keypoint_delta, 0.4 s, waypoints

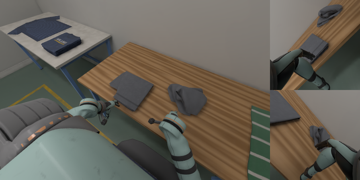R 169 560 214, 0 100 0, 56 0 83, 81, tips 13 -10 103, 18 89 104, 3 90 105. L -141 598 295, 0 100 0, -57 0 -82, 81, tips 13 10 103, 18 -89 104, 3 -90 105. Base. Head 34 51. Camera 1480, -1 80 61, 100 1 0

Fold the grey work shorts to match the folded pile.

R501499499500501500500501500 L501500498500500501500499501 B507517500
